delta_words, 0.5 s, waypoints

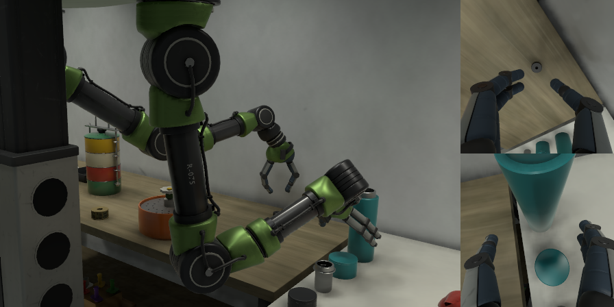R 301 430 1129, 47 74 48, 72 0 -70, 126, tips 0 -75 146, 12 74 147, -12 74 147. L 164 424 1478, 0 100 0, 99 0 13, 42, tips 0 30 146, 12 -29 147, -12 -29 146. Base. Camera 1322, 0 21 98, 100 -2 0

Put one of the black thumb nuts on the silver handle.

R down 5 near 1 L down 5 open 1t500499500i500500499m500500500 B500500500
